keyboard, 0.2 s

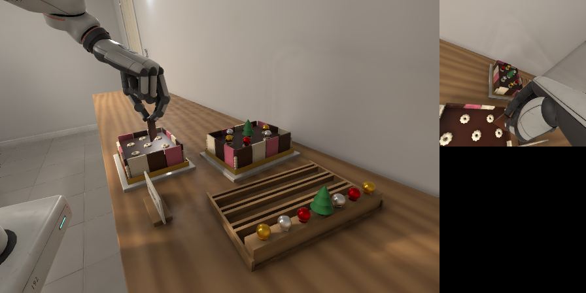R -201 148 578, 1 100 -1, 100 -1 0, 2, tips 22 54 176, 34 77 178, 9 77 178, -15 61 79, -31 59 72. Camera 1121, -3 41 91, 100 6 0

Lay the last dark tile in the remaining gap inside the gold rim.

> a41 f1 w17 q8 x2
